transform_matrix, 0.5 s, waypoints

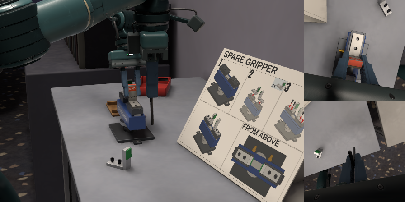R 390 -362 271, 1 0 -100, -17 -99 0, 5. L 452 55 137, 1 -34 -94, -100 1 -1, 24. Base. Camera 144 -1207 541, 27 91 -31, 96 -28 0
right matrix: 0.986 -0.167 0.006 0.390 -0.167 -0.986 -0.001 -0.362 0.006 0.000 -1.000 0.271; gripper: 0.005
left matrix: -0.011 -1.000 0.005 0.452 -0.940 0.009 -0.342 0.055 0.342 -0.009 -0.940 0.137; gripper: 0.024
base: 0.000 0.000 0.000

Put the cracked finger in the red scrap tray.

right gripper: 0.000
left matrix: -0.011 -1.000 0.004 0.451 -0.940 0.009 -0.342 0.056 0.342 -0.008 -0.940 0.155; gripper: 0.000
